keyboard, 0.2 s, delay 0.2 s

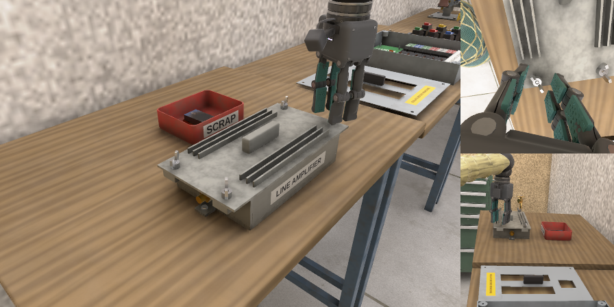R 178 259 574, 0 100 0, -37 0 93, 38. Camera 352, -1 52 85, 100 1 0

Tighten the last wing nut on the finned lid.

> f2 w1 q17 x38
